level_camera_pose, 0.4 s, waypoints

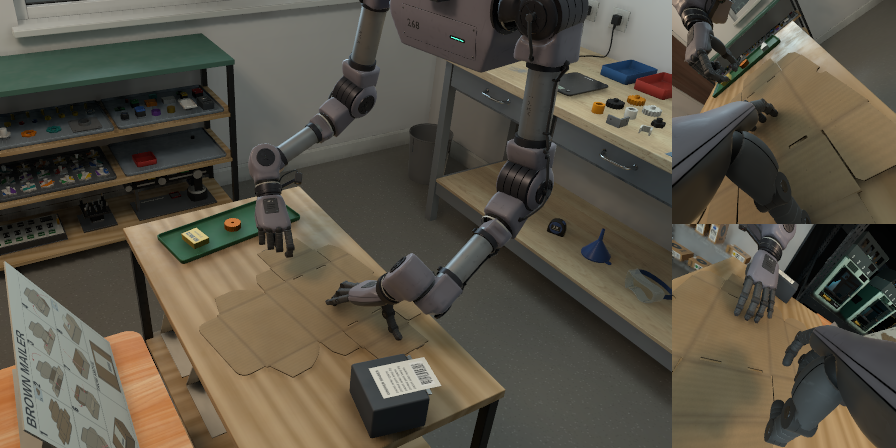R -90 907 1262, 4 99 -13, 25 -13 -96, 29, tips 16 16 108, 24 77 109, 5 44 75, -11 40 66, -27 38 60. L 119 966 1096, 0 100 0, 67 0 -74, 96, tips 15 38 106, 29 -129 107, 5 -133 105, -19 -130 105, -45 -123 84. Base. Camera 1742, 2 54 84, 100 -4 0
R477727565504599487525487404029t500500500i500500500m500500500r500500500l500500500 L530742524500600500567500426096t500500500i500500500m500500500r500500500l500500500 B500500500

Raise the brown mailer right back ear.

R466739556503599487525487404029 L530744524500600500567500426096t499484511i500509505m500506504
